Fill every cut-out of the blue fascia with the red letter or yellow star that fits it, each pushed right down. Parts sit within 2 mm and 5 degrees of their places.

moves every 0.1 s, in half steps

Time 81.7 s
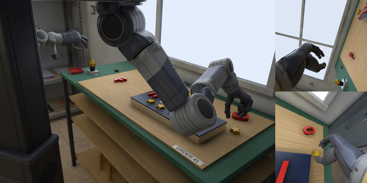C522 R601612455499600500597501526040t515519624i524574625m506575625r490540566l479539560e536571380 L428565554526557578415551490022t515472624i524435626m506435625r490460566l479461560e370588453

R517546485499508497500
R507530493 L497498498
R500512496
R498502496
R498500499
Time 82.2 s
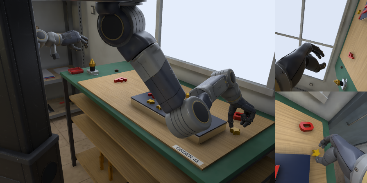C522 R604619452500600500597500523040t515519624i524574625m506575625r490540566l479539560e533573381 L428565554526557578415551490022t515472624i524435626m506435625r490460566l479461560e370588453

hold
hold
hold
hold
R497496498 L497500498
R497494498
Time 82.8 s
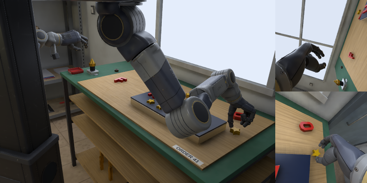C522 R604619452500600500597500523040t515519624i524574625m506575625r490540566l479539560e533573381 L428565554526557578415551490022t515472624i524435626m506435625r490460566l479461560e370588453

R497496498
hold
hold
R498508499500502500500t500505500i500495500m500495500
R498518499
R498522499t500505500i500495500m500495500
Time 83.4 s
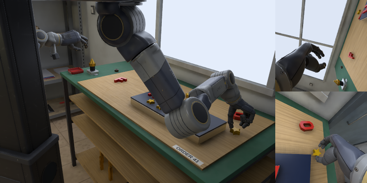C522 R604621452500600500598500522033t515522624i524570625m506571625r490540566l479539560e533574381 L428565554526557578415551490022t515472624i524435626m506435625r490460566l479461560e370588453

R498524499t500504500i500495500m500495500e501500503
R498518499t500504500i500495500m500495500
R498508499t500504500i500495500m500495500
Rt500504500i500495500m500495500
Rt500504500i500495500m500495500
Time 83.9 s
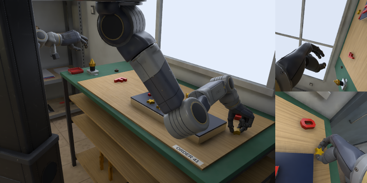C522 R604625452500600500598500522021t515528624i524564626m506564625r490540566l479539560e532574382 L428565554526557578415551490022t515472624i524435626m506435625r490460566l479461560e370588453

Rt500499500i500494500m500495500
Ri500493500m500494500
Ri500493499m500494499
Ri499492499m500493499
Ri499492499m500493499
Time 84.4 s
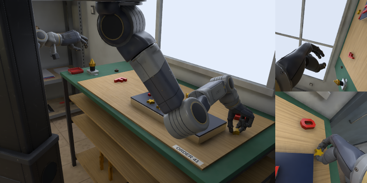C522 R604625453500600500598500522019t515524625i525557626m506559626r490540566l479539560e532574382 L428565554526557578415551490022t515472624i524435626m506435625r490460566l479461560e370588453

hold
Rt500506499i499497499m500498499
Rt501513498i498495498m499496498r500500499l500500499
Rt502520495i498492496m499493496r500500497l501500497
Rt502524494i497489496m499490495
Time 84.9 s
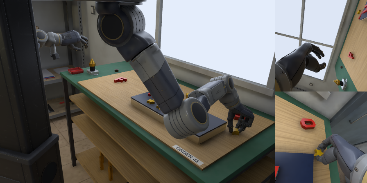C522 R604625453500600500598500522016t515524625i524555626m506556626r490540565l479539559e532574382 L428565554526557578415551490022t515472624i524435626m506435625r490460566l479461560e370588453

Ri497488495r500500497l501501497
R498492499r500500497l501500498
R498478499r500500497l500500498
R494452499r500500497l500500498
R484430499500498500500
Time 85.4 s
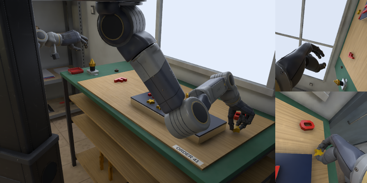C522 R604622453500600500598500522015t514525625i524554626m506555626r490540561l479539555e533573381 L428565554526557578415551490022t515472624i524435626m506435625r490460566l479461560e370588453

R462424504499492502500r500501497l500501498e508486484 L497498498
R437430510499486502500e500492481
R416454514500480500500e482506479
R403478515500478500500r499501498l500501498e467516482
R416492514500482500500e470516488
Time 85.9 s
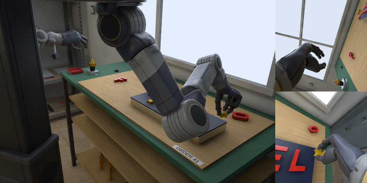C522 R589606455500600500594500533015t514525625i524554626m506555626r490541558l479541553e530573376 L428565554526557578415551490022t515472624i524435626m506435625r490460566l479461560e370589454

R439498511500486500500e475514494
R450500509499488502500r500502499e453536518
R453498508499488502500e407572558
R443500509502488501500e370584591
R430500510500486500500e352570605
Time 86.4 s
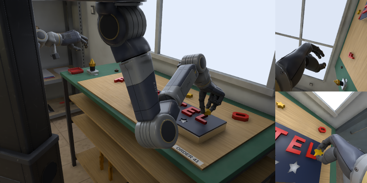C522 R571605458500600500589500546015t514525625i524554626m506555626r490543556l478541551e509587386 L428565554526558578415551490022t515472624i524435626m506435625r490460566l479461560e370588453

R423498511500484500500e352542608
R425500510499484502500e366516598
R435500509500484500500e390498575
R452502505500488500500e426492543
R468510502499492502500e455494519
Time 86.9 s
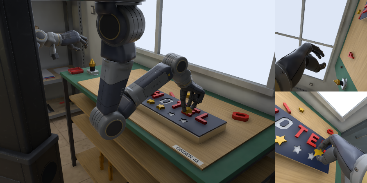C522 R553605461500600500582500558015t514525625i524554626m506555626r490543556l478541551e476591408 L427565554526558578415552490022t515472624i524435626m506435625r490460566l479461560e370588453

R487524501e467492512
R497540501e468492506
R498540499e474494500
R498528499e484496499
R499512497e491498499
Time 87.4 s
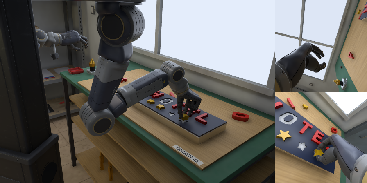C522 R551613461499600500581501559015t514525625i524554626m506555626r490543556l478541551e469590410 L427565554526557578415552490022t515472624i524435626m506435625r490460566l479461560e370588453

Re498500499
R499500497
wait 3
R501500498
hold
hold
R501500498
hold
hold
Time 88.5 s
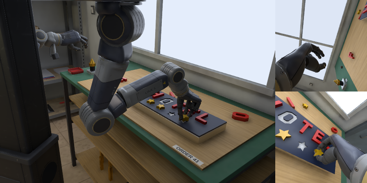C522 R552614461499600500581501559015t514525625i524554626m506555626r490543556l478541551e469589410 L427565554526557578415552490022t515472624i524435626m506435625r490460566l479461560e370588453

R499500497499502497500
R498502496e492498495
R498506496e495500492
R499508497500502500500e500502493
Rt504522494i497487495m500491496e500502496
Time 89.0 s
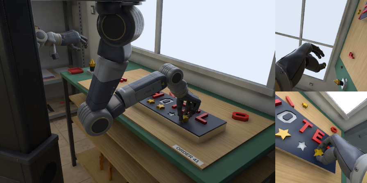C522 R552615461501600500582499558014t514525625i524554626m506555626r490543556l478541551e467589409 L427565554526557578415552490022t515472624i524435626m506435625r490460566l479461560e370588453

hold
hold
hold
R498502499
R497502498
R495502497
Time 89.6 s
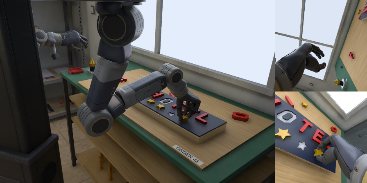C522 R551615461501600499582500557014t515525625i526554626m506555626r490543556l478541551e468589409 L427565554526557578415552490022t515472624i524435626m506435625r490460566l479461560e370588453

R497502498
R500502500
hold
R499500497
R499500497
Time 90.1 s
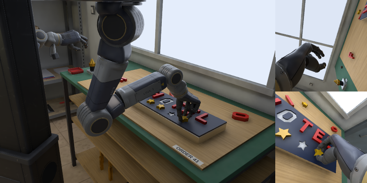C522 R551616461501600499582500557014t515525625i526554626m506555626r490543556l478541551e467589409 L427565554526557578415552490022t515472624i524435626m506435625r490460566l479461560e370588453

hold
hold
R499504497
R499506497
R498504499
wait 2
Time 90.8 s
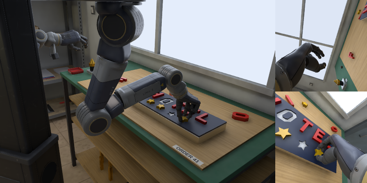C522 R551616461501600500582499557014t515525625i526554626m506555626r490543556l478541551e466589409 L427565554526557578415552490022t515472624i524435626m506435625r490460566l479461560e370588453

R501502498t502511498i497493498m500496498
Rt500501500i500500501m500499500
Rt500499500i500502500m500502500
R499502497t500498500i500503500m500503500
R499500497t500497500i500506500m500504500
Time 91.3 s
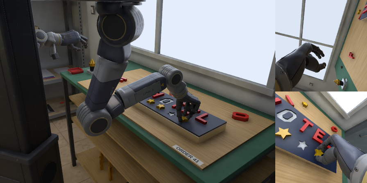C522 R551616461501600500582500557019t515523625i525555627m506558626r490543556l478541551e467589409 L427565554526557578415552490022t515472624i524435626m506435625r490460566l479461560e370588453

R499496497t500494500i500513499m500512500r500499502l500499501
R499488497t500487499i500525498m500518499r500497503l501497503
R501482498t500482499i500531494m500527498r500498506l501498505
R507478500t500482499i499524497m500523499r500499504
R517474503500496500500t500491500i499513500m500513500
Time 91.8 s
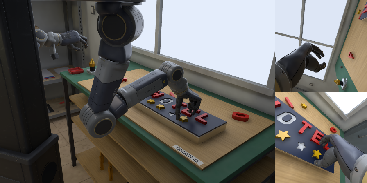C522 R552612461501600499582500558070t515502624i524588624m506588625r490541561l479539556e470590408 L427565554526557578415552490022t515472624i524435626m506435625r490460566l479461560e370588453

R540464511502492501500t500499500i499504502r500500502l500500502
R567458518502486501500
R593470525500480500500r500500502l500500502
R609488530500478500500i500499500r500500502
R618496534502478501500r500500502l501500502
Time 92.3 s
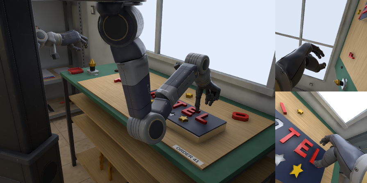C522 R571606467500600499573501569071t515504624i524590625m506589625r490541564l478539558e508590398 L428564554526557578415552490022t515472624i524435626m506435625r490460566l479461560e370588453

R619496536503476499500r500500502
R617496535503476499500r500500502
R615498534503476499500
R615500534503476499500e596430527
R609502533502478497500
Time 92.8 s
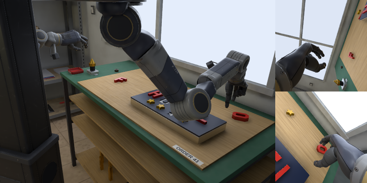C522 R603605478498600499555502583071t515504624i524589625m506589625r490541566l479539559e539573401 L428565554526557578415552490022t515472624i524435626m506435625r490460566l479461560e370589453

R594514528502482497500
R575530523501484498500
R550552515501488498500
R528564508502494497500
R511554502
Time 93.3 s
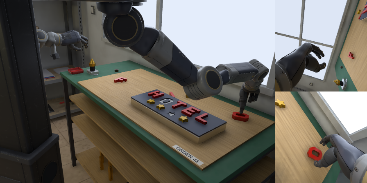C522 R622617484499600500544501590071t515504624i524589625m506589625r490541566l479539559e550561414 L428565554526557578415551490022t515472624i524435626m506435625r490460566l479461560e370589453

R501532498501498498500
R498516496
hold
hold
hold
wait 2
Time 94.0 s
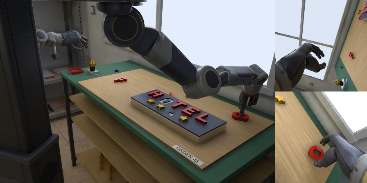C522 R622620484499600500543500590071t515504624i524589625m506589625r490541566l479539559e550561416 L428565554526557578415551490022t515472624i524435626m506435625r490460566l479461560e370589453

R496496500
hold
hold
hold
R496506500t500505500i500494500m500495500
R494512499501502498500
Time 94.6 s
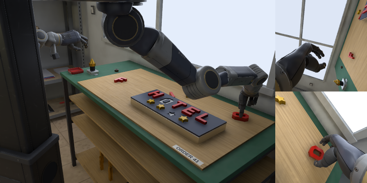C522 R622620484500600500543500590070t515504624i524589625m506589625r490541566l479539559e549562416 L428564554526557578415551490022t515472624i524435626m506435625r490460566l479461560e370589453

R494518499t500505500i500494500m500495500
R497518498t500504500i500495500m500495500
R498512499t500504500i500495500m500495500
R498506499t500504500i500495500m500495500
Rt500504500i500495500m500495500
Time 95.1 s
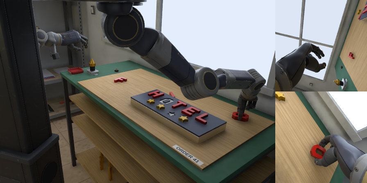C522 R621625484500600500544499590053t515512624i524579625m506580625r490541566l479539559e549563416 L428565554526557578415551490022t515472624i524435626m506435625r490460566l479461560e370589453

Rt500504500i500495500m500495500
Rt500504500i500495500m500495500
Rt500499500i500501500m500495500
Rt501505500i500499500m500499500
Rt501513498i499495499m500496498r500500497l500501498
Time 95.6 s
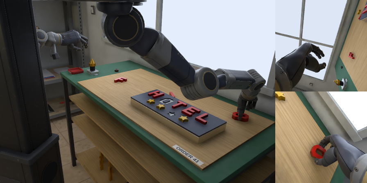C522 R621625484500600500544499590048t515512625i524576625m506575626r490541566l479539559e549563416 L428564554526557578415551490022t515472624i524435626m506435625r490460566l479461560e370589453

Rt501521497i499491499m500493498l500500497
Rr500500497
Rt501519497i499489498m499490497r500500497l501500498
Rm499489497r500500497l501501498
Rr500500497l501501498
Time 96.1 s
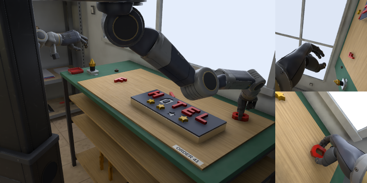C522 R621625484500600500544500590045t515515624i524575625m506575625r490541562l479539556e549563416 L428564554526557578415551490022t515472624i524435626m506435625r490460566l479461560e370589453

Rt501520497m500490498r500500497l500500498
R498496499
R498488499r500501497l500500498
R496476500500498500500
R486454500498496499500
